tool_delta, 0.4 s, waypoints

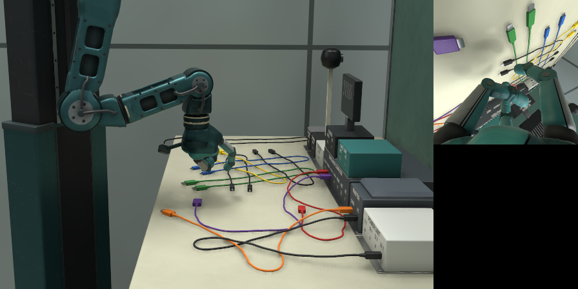R 1 410 1472, 31 77 56, 37 -64 67, 38, tips 0 29 106, 23 13 152, -23 13 152. Base. Camera 480, 0 23 97, 100 -1 0

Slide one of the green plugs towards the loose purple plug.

R554501528499464543501t500500500i500500500m500500500 B500500500
